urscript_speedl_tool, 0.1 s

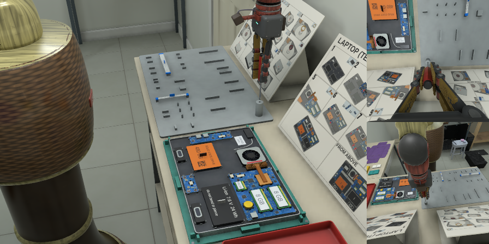R 196 544 1028, -2 100 -1, -21 1 98, 16. Camera 1539, -3 56 83, 100 5 0

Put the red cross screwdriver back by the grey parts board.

speedl(in_tool([0.000, -0.002, 0.019, 0.00, 0.00, 0.00]), a=5)
rq_move(255)
